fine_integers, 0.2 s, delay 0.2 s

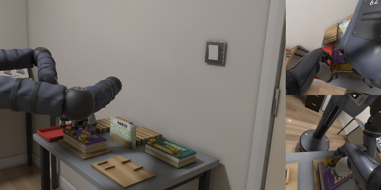R 471 -112 79, 0 0 -100, -88 47 0, 22, tips 15 21 125, 15 72 126, 6 44 69, -10 40 64, -22 39 57. L 448 7 79, 0 0 -100, -78 -62 1, 22, tips 13 -21 124, 15 -72 125, 7 -44 70, -10 -42 61, -22 -40 55. Base. Camera 104 -1150 482, 50 84 -21, 86 -51 4
47078,-11185,7930,16198,-26913,-3,2201,1530,2098,12455,1531,7214,12562,623,4385,6869,-986,4009,6355,-2153,3871,5738,44835,733,7880,28239,-13659,-51,2169,1304,-2140,12419,1501,-7222,12502,667,-4396,6965,-978,-4230,6099,-2194,-3960,5532,0,0,0

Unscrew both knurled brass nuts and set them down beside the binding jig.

47048,-11200,7902,13029,-28577,0,2181,1487,2129,12458,1532,7229,12560,626,4358,7461,-986,4007,6596,-2151,3910,5900,44878,727,7846,26474,-16784,-29,2129,1453,-2133,12392,1506,-7195,12507,667,-4385,7318,-1043,-4205,6408,-2114,-3867,5887,-1,0,2
